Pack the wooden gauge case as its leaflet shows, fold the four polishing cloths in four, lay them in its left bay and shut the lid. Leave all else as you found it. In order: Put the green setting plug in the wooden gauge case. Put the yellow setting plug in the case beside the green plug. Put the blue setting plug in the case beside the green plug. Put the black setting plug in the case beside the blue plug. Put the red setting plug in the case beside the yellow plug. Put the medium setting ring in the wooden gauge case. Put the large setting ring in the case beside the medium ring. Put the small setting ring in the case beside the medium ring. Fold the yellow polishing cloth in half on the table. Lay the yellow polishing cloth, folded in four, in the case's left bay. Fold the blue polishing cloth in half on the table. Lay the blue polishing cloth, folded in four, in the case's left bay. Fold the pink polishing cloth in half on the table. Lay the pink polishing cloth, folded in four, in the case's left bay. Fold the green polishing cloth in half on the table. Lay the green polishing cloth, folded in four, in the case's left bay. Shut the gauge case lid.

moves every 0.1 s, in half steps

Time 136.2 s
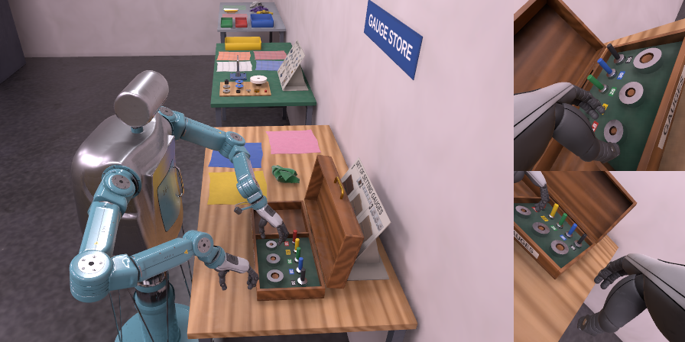C532 R484743473500600500599500514061t515509625i524585626m507585626e401684426 L514766553500600500410500543054t515487624i524419625m507419625e474713635

L493440529500496500500t500495500i500505500m500505500e507470529
L487456548500492500500i500505500m500505500
L480472564500492500500t500498500i500501500m500501500
L475484577500492502500t500491499i499504499m500504499
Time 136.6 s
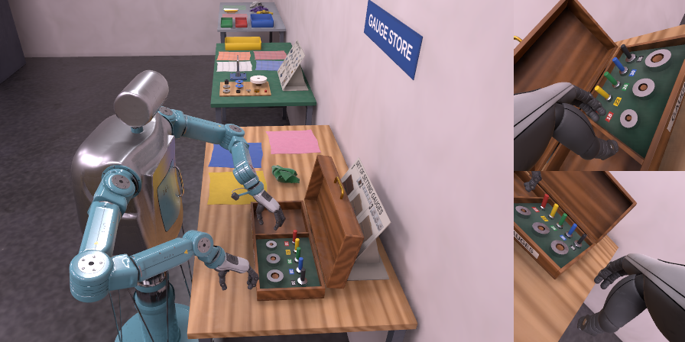C532 R484743473500600501599499514061t515509625i524585626m507585626e401684426 L510757564500600500408500539045t515483624i524423625m507423625e473708644

L476488583500490502500t500499500i500501500m500501500
L476488585500488500500t500493499i500505499m500505499
L474490583502490500500t500503500i500500501m500500501e467482572
L474490583502490502500e463476570
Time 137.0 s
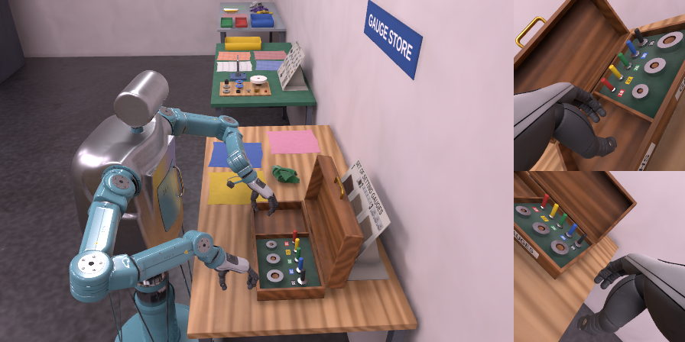C532 R484743473500600501599500514061t515509625i524585626m507585626e401684426 L505755582500600500405500532038t515479624i524426625m507426625e467706660

L476490583500490502500e456476569
L476490583500490500500i500499500
L476490583500490500500
L478490581500490500500
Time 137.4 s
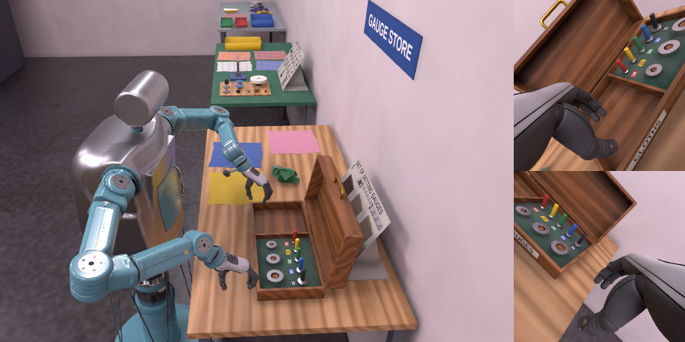C532 R484743473500600501599500514061t515509625i524585626m507585626e401684426 L500752599500600500403500524042t515482624i524425626m507425626e456701675

L482492562500492502500
L488494539
L496498517502498500500
L498500504
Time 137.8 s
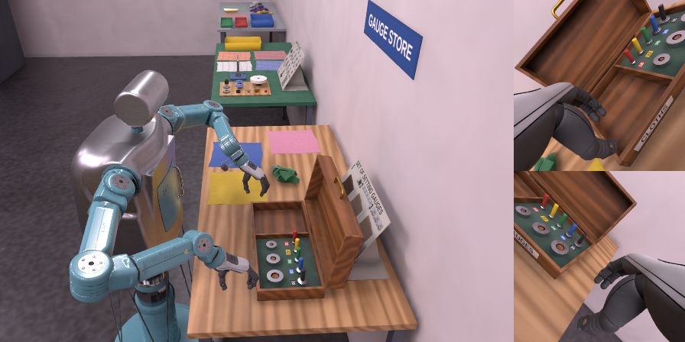C532 R484743473500600500599500514061t515509625i524585626m507585626e401684426 L498751607500600500402500522042t515482624i524424626m507425626e449697681

hold
hold
B499502500
B497508502
B494517504
